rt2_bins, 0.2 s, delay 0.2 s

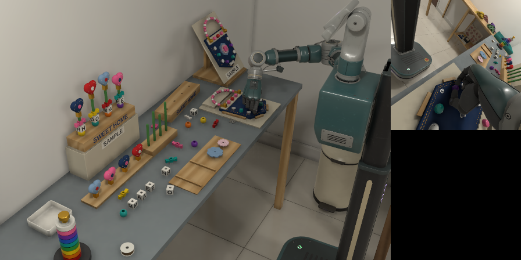R 434 -227 23, 1 0 -100, -28 96 0, 4, tips 18 32 106, 18 60 108, 7 44 66, -10 41 59, -21 41 53. Base. Camera -147 1460 1155, 38 -73 -57, -89 -46 0

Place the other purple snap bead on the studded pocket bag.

0 128 128 128 128 128 128 236 129 126 129 128 130 128 128 128 128 128 128 128 128 128 128 128 128 128
